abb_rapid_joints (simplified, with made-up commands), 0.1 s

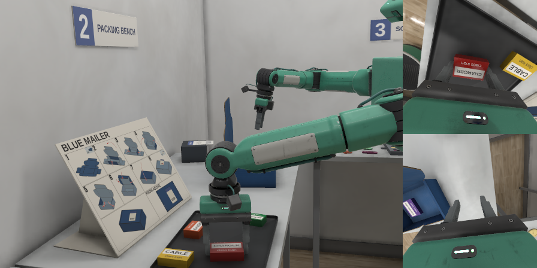R joints 88 64 -81 115 83 -90 65, 554 -330 153, 18 -2 -98, -24 -97 -3, 50. L joints 90 56 -105 65 -83 76 -78, 675 536 22, 0 0 -100, 100 6 0, 74. Torso joints 514. Base. Camera 641 1388 449, 9 -98 -19, -100 -9 -4
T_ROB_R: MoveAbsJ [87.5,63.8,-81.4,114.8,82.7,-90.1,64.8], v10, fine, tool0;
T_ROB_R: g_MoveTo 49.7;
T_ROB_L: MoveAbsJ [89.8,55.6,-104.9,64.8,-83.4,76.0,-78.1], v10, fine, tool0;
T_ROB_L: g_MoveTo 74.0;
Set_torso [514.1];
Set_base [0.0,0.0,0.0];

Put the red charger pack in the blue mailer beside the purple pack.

T_ROB_L: MoveAbsJ [90.2,55.7,-104.8,64.9,-83.4,76.4,-78.1], v20, fine, tool0;
T_ROB_L: g_MoveTo 64.0;
Set_base [0.0,-0.1,0.0];
